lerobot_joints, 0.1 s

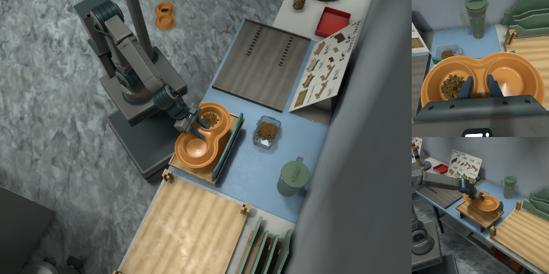R joints -12 -4 -10 119 -147 -32 -52, 530 80 236, 56 32 -76, 50 -86 1, 34. Torso joints 391. Base. Camera 1022 -195 1502, -34 20 -92, 57 82 -4
{"j1.pos": -12.1, "j2.pos": -3.6, "j3.pos": -10.2, "j4.pos": 119.1, "j5.pos": -146.7, "j6.pos": -32.4, "j7.pos": -52.1, "grip.pos": 31, "t1.pos": 391.2, "forward.pos": 0.0, "left.pos": 0.0, "turn_left.pos": 0.0}

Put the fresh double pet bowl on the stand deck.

{"j1.pos": -13.8, "j2.pos": -2.6, "j3.pos": -9.7, "j4.pos": 126.4, "j5.pos": -138.3, "j6.pos": -24.9, "j7.pos": -59.7, "grip.pos": 1, "t1.pos": 391.2, "forward.pos": 0.0, "left.pos": 0.0, "turn_left.pos": 0.0}
